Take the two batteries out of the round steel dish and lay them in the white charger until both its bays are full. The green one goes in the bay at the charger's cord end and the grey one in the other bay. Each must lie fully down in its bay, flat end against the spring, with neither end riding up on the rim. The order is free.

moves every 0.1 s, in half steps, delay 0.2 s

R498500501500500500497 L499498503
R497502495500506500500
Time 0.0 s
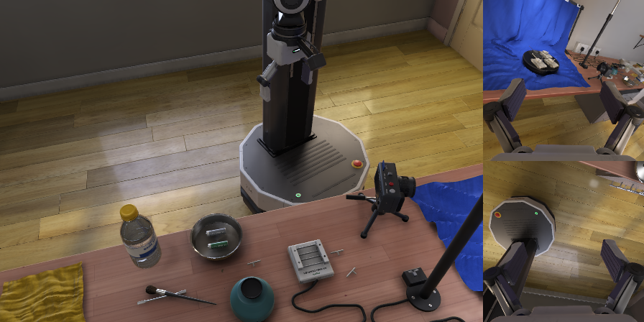C547 R520629423500600500414500449096e464520435 L688627488476507403408467520096e706564592

R494508487498514501493
R492516477497524499500
R490522466496532500494
R489526460496540500500
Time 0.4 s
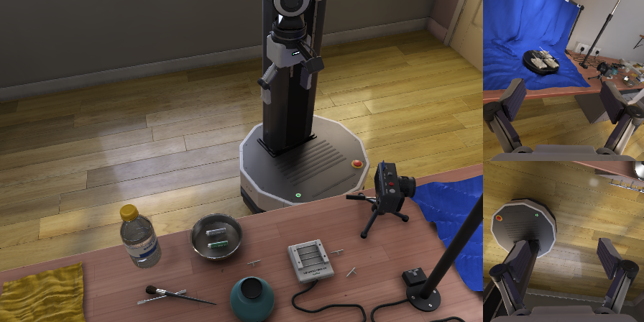C547 R519630421500600500411499454088e465520434 L688627488476507403408466520096e706564592

R487528456494542502495
R486530459494542502500
R481530460494542502495
R480532461493542500500
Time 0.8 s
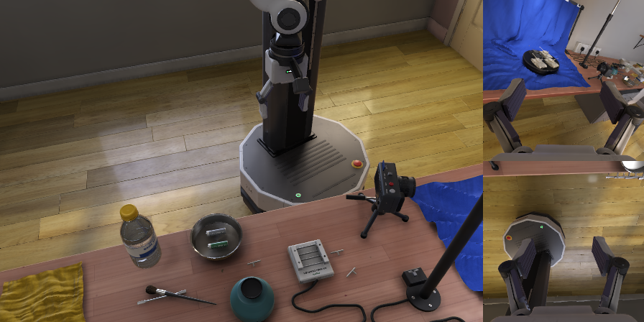C547 R517636413499600497402498479077e466524431 L688627488476507403408466520096e706564592

R479532459491542501494
R477532460491542501500
R477530460492540503495
R475532464493542500500
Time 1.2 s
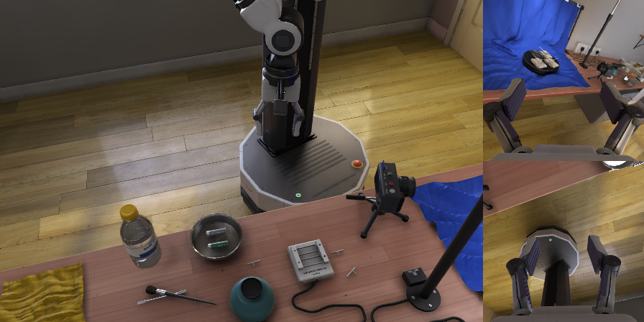C547 R514642405496600493400497508065e467528427 L688627488476507403408467520096e706564592

R472532463491542501494
R470534464491542501500
R467534464491540501494
R467532467491540501500
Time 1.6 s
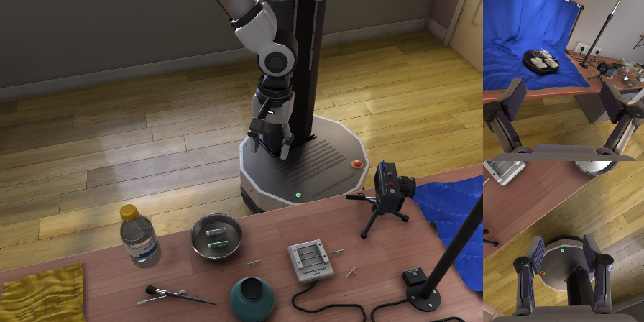C547 R509649397493599490407497536054e468533424 L688627488476507403408466520096e706564592

R465532468489540502495
R464534469489540502500
R461534468488540500494
R459534469488542500500
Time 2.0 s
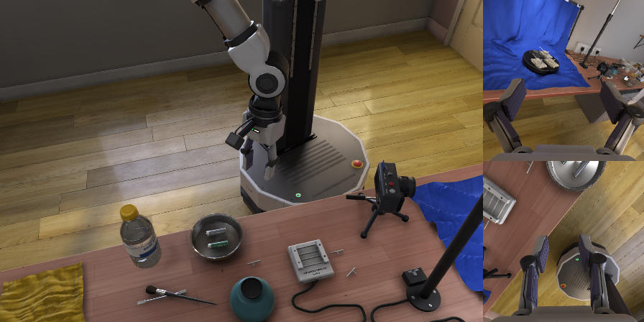C547 R502656390489599487420499561042e469537421 L688627488476507403408466520096e706564592

R457534470488540500500
R457534470487540501500
R456532471487540501500
R452530473487540501500
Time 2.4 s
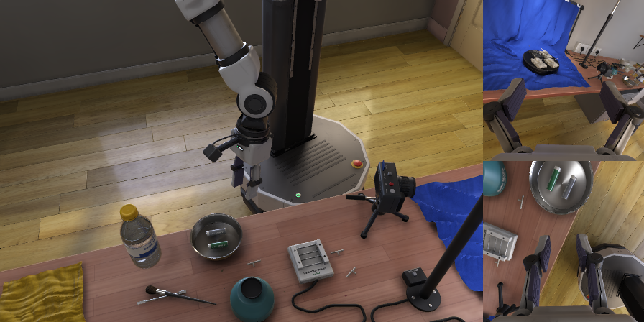C547 R494663383485597483440505580036e470543419 L688627488476507403408466520096e706564592

R451532475487540501497
R450532477487538501497
R451528479487536501497
R459522484488530500500
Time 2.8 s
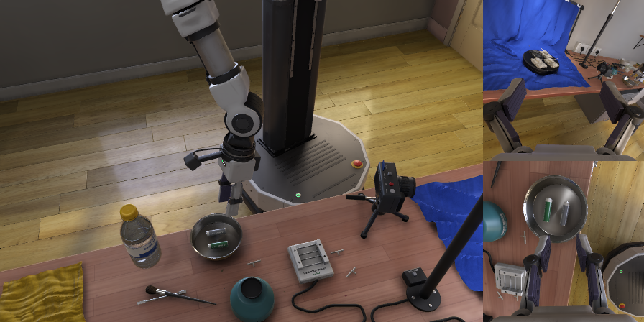C547 R485670378479596480464512593033e470548417 L688627488476507403408466520096e706564592

R472514489490522499500
R482508495493512500500
hold
hold
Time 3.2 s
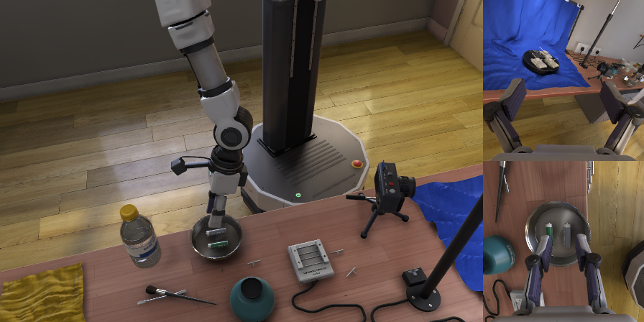C547 R478674374475594477483518597033e471553415 L688627488476507403408466520096e706564592

hold
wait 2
R499496503
hold
hold
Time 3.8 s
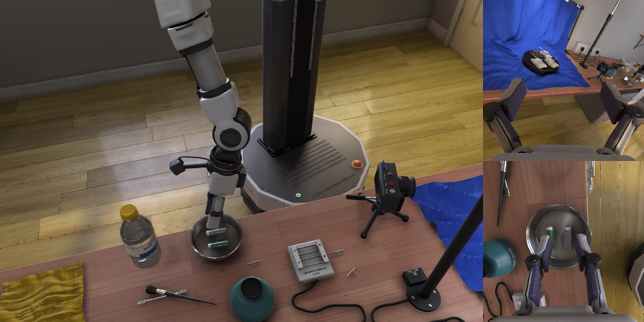C547 R477675374474594477483519597033e470553415 L688627488476507403408466520096e706564592

hold
R501516502500500500489
R501532502
R500546500
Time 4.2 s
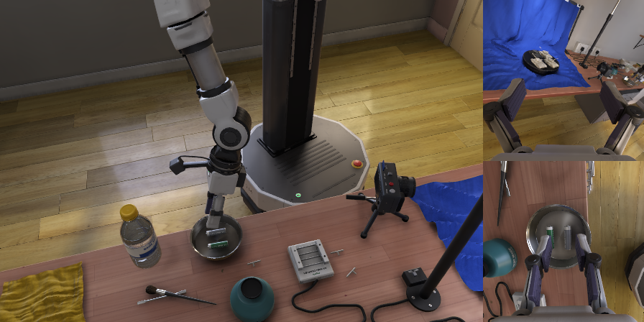C547 R477675374475594477483519597032e470553416 L688627488476507403408466520096e706564592

R500546500
R498538501
R499524503500500500500
R499510503 L498496504
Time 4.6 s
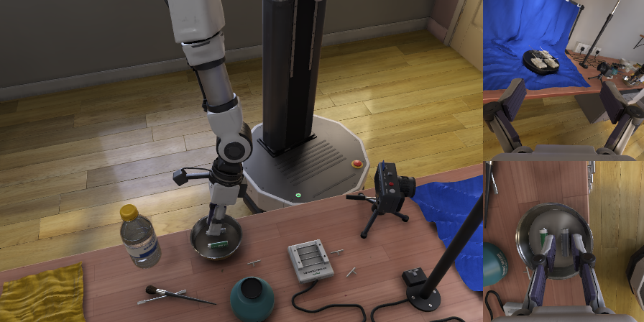C547 R478684374474594477483519597022e478558411 L688627488476507403408466520096e706564592

hold
hold
hold
R499498503500500500478
hold
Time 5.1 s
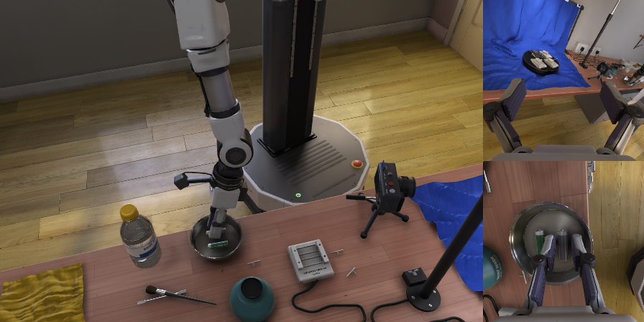C547 R478686374474594477483519597022e480561410 L687627488476507403408466520096e706564592

hold
hold
hold
hold
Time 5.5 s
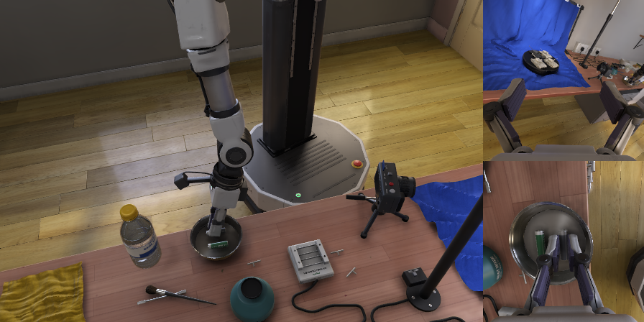C547 R478686374474594477483519597011e480560410 L688627488476507403408466520096e706564592

R500490500
R503472501
R512448497501498497500
R527426494503498493500
R546418490505498492500
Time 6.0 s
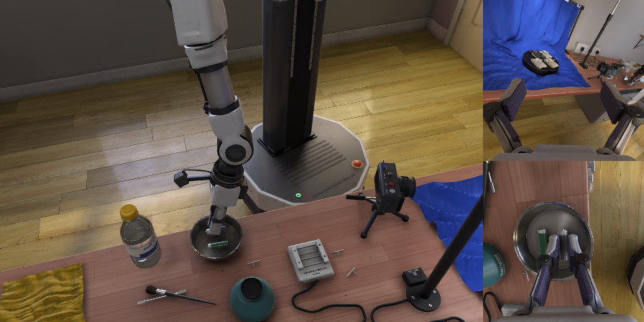C547 R478683374474594477483519597011e479559411 L688627487476507403408466520096e706564592

R566420484505498492500
R583432478505496492500
R597450474505496492500
R604472474506496491500
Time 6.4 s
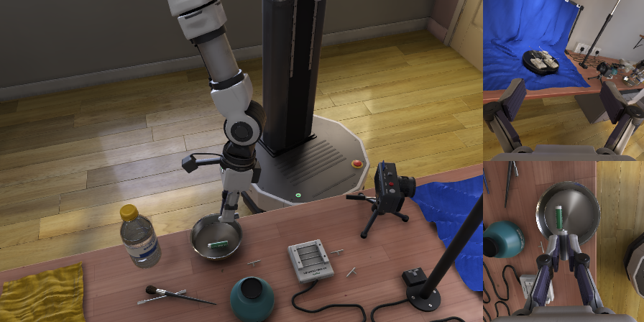C547 R488667371479596479482518597011e475548414 L687627488476507403408467520096e706564592

R606490473505498490500
R604512474505498490500
R600532474505496490500
R589550479505496490500
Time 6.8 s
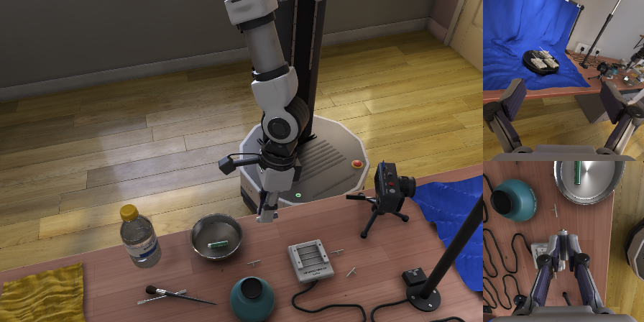C547 R509663366485597483482514597011e494542411 L688627487476507403408466520096e706564592

R572564483504496491500
R546564490502498492500
R525552494501498494500
R506530498
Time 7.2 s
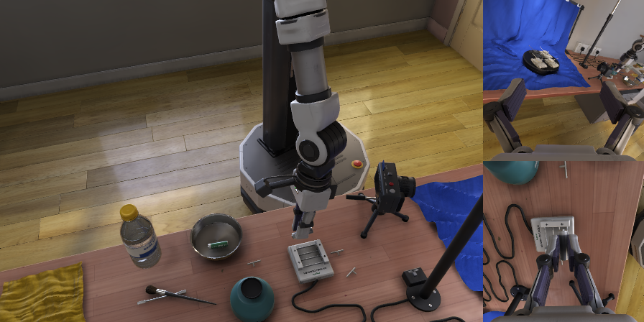C547 R525673362490599486480512597011e515550407 L688627488476507403408466520096e706564592

R501514502
hold
hold
hold
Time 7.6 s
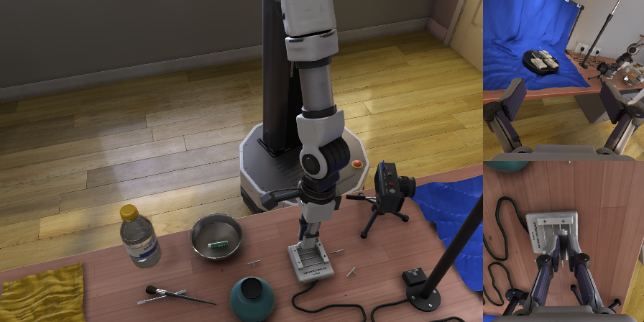C547 R527678361492599486480512597011e519556406 L688627488476507403408466520096e706564592

hold
hold
R496498500
R494498502
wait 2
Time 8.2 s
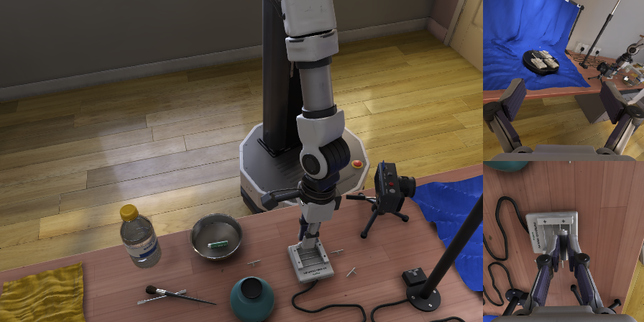C547 R527678361492599486480512597011e519557406 L688627488476507403408466520096e706564592

hold
R501508502
R502516503500502500500
R502520503
R499516503
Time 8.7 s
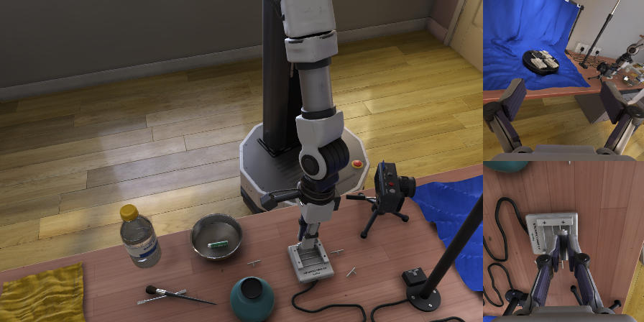C547 R527679361492599486480512597011e519557406 L688627488476507403408466520096e706564592

R494510502
R491504501499500503500
R494502502498500511500
R498504501496500519500
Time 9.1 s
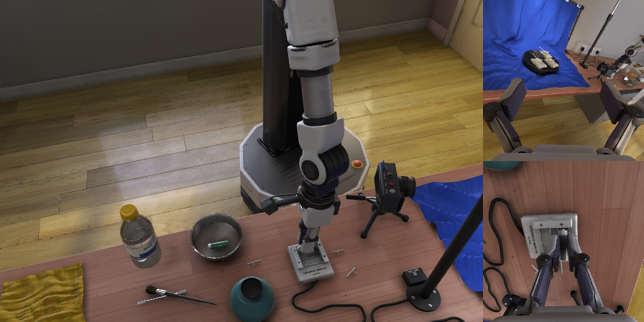C547 R527683361492599487480511597011e521560406 L688627488476507403408466520096e706564592

R501512502493500523500
R501522502493500523500
R500528500495500518500
R498530501498500511500
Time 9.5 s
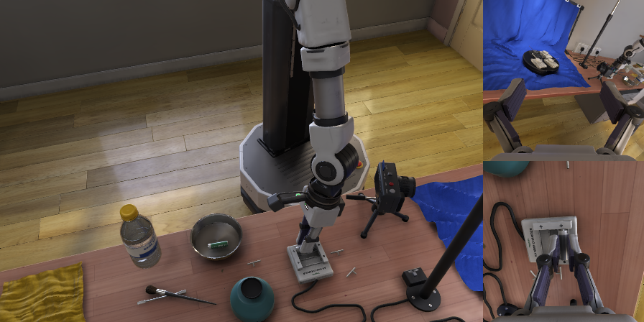C547 R527683361479596484479512597011e525562406 L688627488476507403408466520096e706564592

R496526500499500506500
R496526500
hold
hold
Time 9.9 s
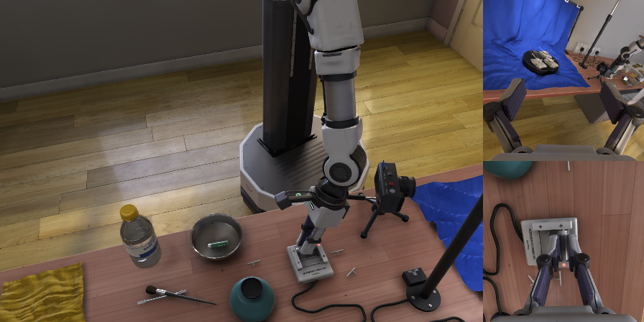C547 R527685361472594481478513597011e530565407 L688627489476507403408466520096e706564591

hold
R496514500
R497504502502500499510
R497500502502500499506
hold
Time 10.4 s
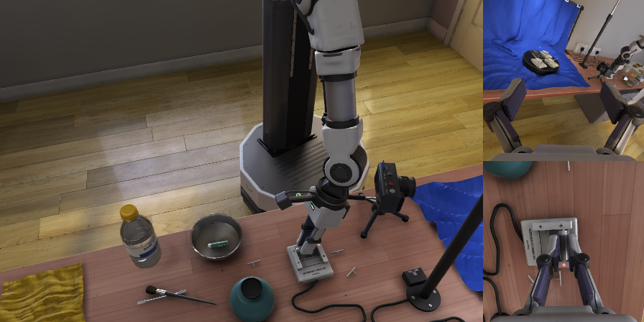C547 R527685361472594481478513597011e530565407 L688627488476507403408466520096e706564591

hold
R498492504
R495474503
R488452503498500501505
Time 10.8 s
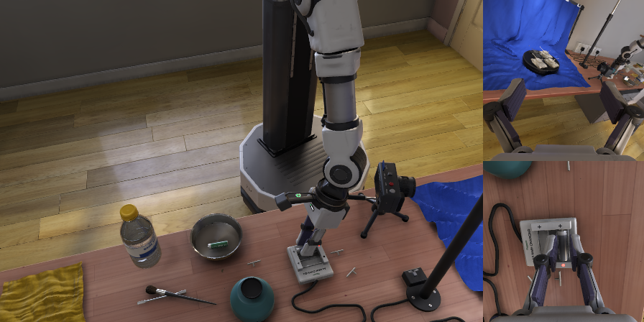C547 R527685361472594482478512597017e530564407 L688627487476507403408466520096e706564592

R469428503498502504500
R448416507494504506509
R424418508495504508500
R405432511495504508504
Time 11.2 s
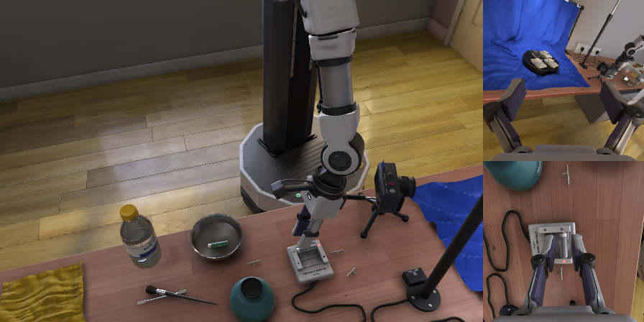C547 R524675361471594481479513597025e527556407 L688627487476507403408466520096e706564592

R392456512495506508500
R383476513494506509500
R383500513495504510500
R383518513495504510500
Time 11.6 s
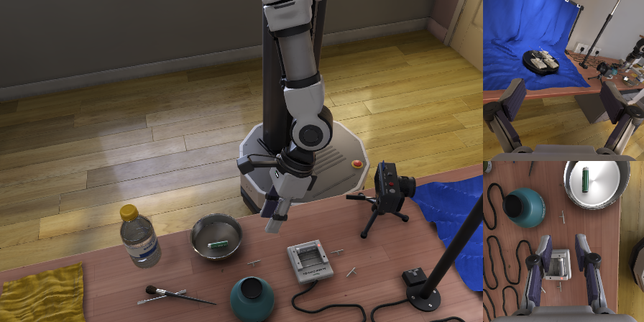C547 R506663363467592478481516597032e509544409 L688627488476507403408466520096e706564592

R399540512495504510500
R418554509496506509503
R447552505497504507500
R472540504
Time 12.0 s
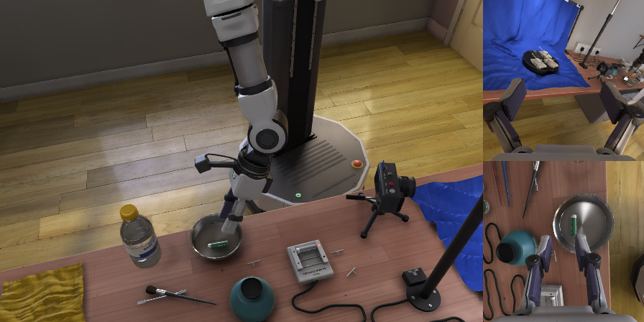C547 R487666365462589476482518597032e490547410 L687627488476507403408467520096e706564592

R488522503
hold
hold
hold
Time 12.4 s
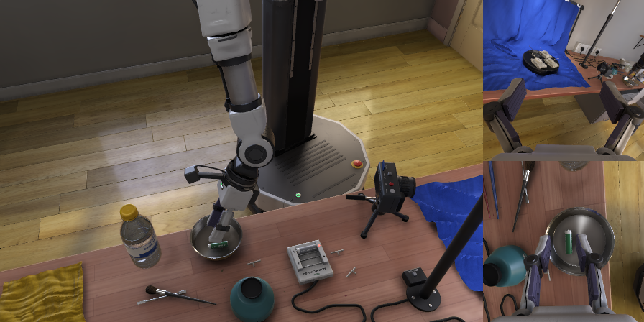C547 R479675366459588476483519597035e489555409 L688627487476507403408466520096e706564592

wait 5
R501498502
R503498501
hold
hold
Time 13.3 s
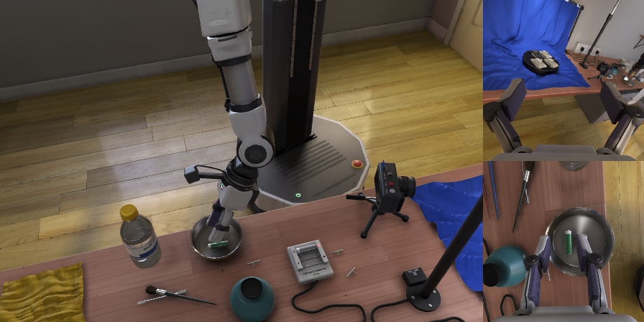C547 R479675366459588476483519597035e489555408 L687627488476507403408466520096e706564592

hold
R499516503498500501487
R499532503
R499546503
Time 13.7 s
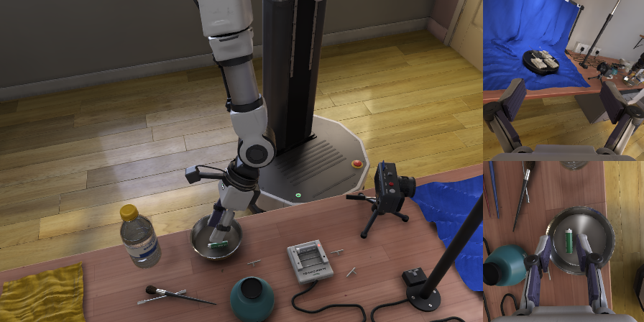C547 R480675366459588476483519597035e489555408 L688627488476507403408466520096e706564592

R499544503
R499536503
R499526503
hold
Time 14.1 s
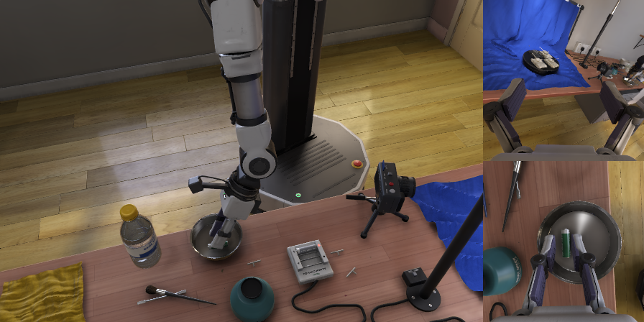C547 R480682366458587475483519597022e494561406 L688627488476507403408466520096e706564592

hold
R498498501
hold
hold
hold
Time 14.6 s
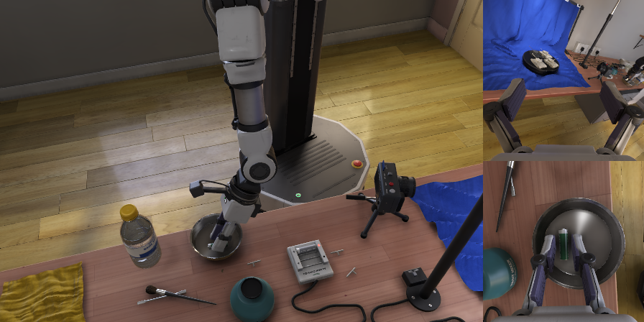C547 R480686366458587475483519597022e496564406 L688627488476507403408466520096e706564592

R499498503500500500478
hold
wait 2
R500496500
R501478497
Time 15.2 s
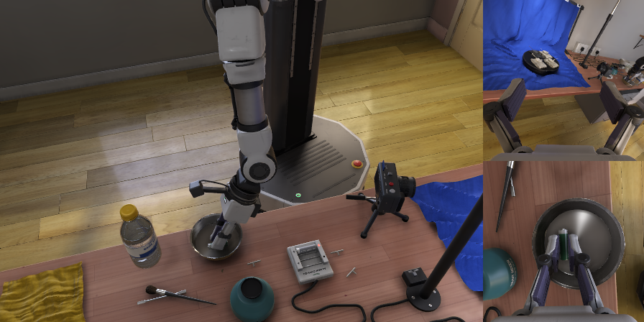C547 R480686366458587475483519597011e496564406 L688627488476507403408466520096e706564592

R506458491501498497500
R517434478496492490500
R529418460491488482500
R547416444485484476500
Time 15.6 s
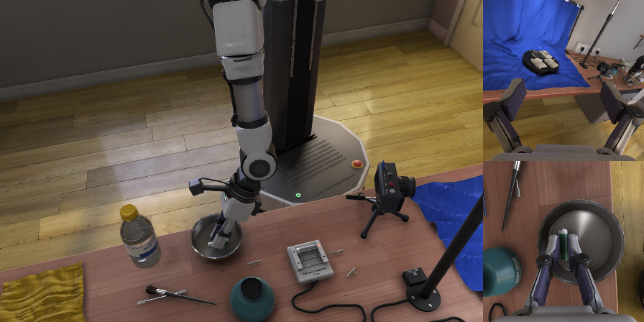C547 R481682365459588475483519597011e495561406 L688627487476507403408466520096e706564592

R562428434483482473500
R581448437485482476500
R597462443488486481500
R607484463501492490500
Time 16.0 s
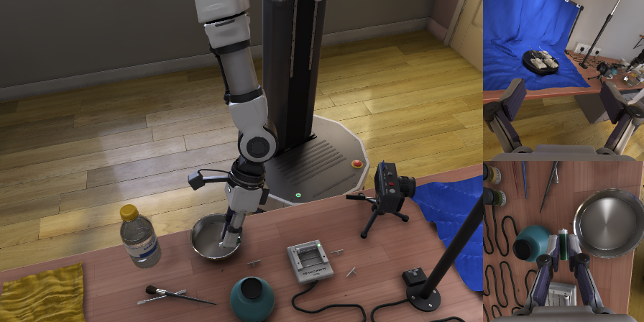C547 R487668357472590466478528593011e488550410 L687627488476507403408467520096e706564592

R612502486512498497500
R610522508522502505500
R599538525530506510500
R583554533534506512500
